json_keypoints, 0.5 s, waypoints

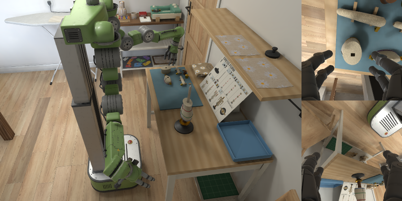R 178 -567 121, 36 37 -86, -64 76 6, 126, tips 18 -74 147, 18 74 147, -18 74 147, -18 -74 147. L 533 419 113, -25 -4 -97, 17 -99 0, 80, tips 19 48 147, 18 -48 147, -18 -47 147, -18 47 147. Base. Camera 154 -1090 1049, 11 74 -67, 99 -14 1
{"right": {"points": [135.0, -611.3, 224.2, 225.0, -622.8, 116.9, 131.1, -511.2, 125.7], "thumb": [18.4, -73.8, 146.7], "index": [18.4, 73.7, 146.7], "middle": [-18.4, 73.7, 146.7], "ring": [-18.4, -73.7, 146.7]}, "left": {"points": [563.3, 424.4, 229.2, 541.5, 369.9, 113.2, 524.4, 468.4, 113.3], "thumb": [18.6, 48.0, 146.7], "index": [18.4, -47.9, 146.7], "middle": [-18.4, -47.5, 146.8], "ring": [-18.4, 47.5, 146.8]}, "base": [0.0, 0.0, 0.000]}

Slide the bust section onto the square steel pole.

{"right": {"points": [134.6, -611.6, 223.9, 224.7, -623.1, 116.7, 130.8, -511.5, 125.5], "index": [18.4, 73.6, 146.7], "middle": [-18.4, 73.6, 146.7], "ring": [-18.4, -73.6, 146.7]}, "left": {"points": [540.8, 420.5, 162.4, 518.9, 365.8, 46.5, 501.7, 464.6, 46.5], "thumb": [18.6, 47.9, 146.6], "middle": [-18.4, -47.8, 146.8], "ring": [-18.4, 47.8, 146.8]}, "base": [-0.1, 0.1, 0.000]}
